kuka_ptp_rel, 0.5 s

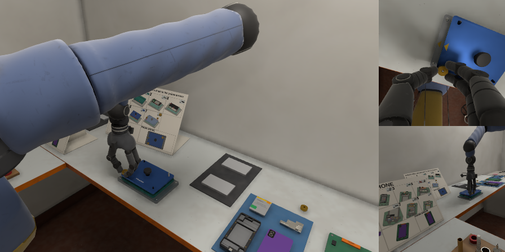R joints 102 25 -121 123 -63 -5 -89, 578 -72 64, 0 0 -100, 6 -100 0, 15, tips 0 -20 176, 15 17 178, -15 18 177. Torso joints 732. Base. Camera -61 -608 695, 82 34 -47, 40 -92 4

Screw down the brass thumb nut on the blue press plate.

PTP_REL {A1 -2.51, A2 1.34, A3 3.26, A4 -0.31, A5 -3.03, A6 -0.74, A7 50.51}
GRIP(0.0)
SET_thumb({thumb_x 0.0, thumb_y 1.8, thumb_z -0.6})
SET_index({index_x 0.0, index_y -1.4, index_z -0.2})
SET_middle({middle_x 0.0, middle_y -1.2, middle_z -0.2})
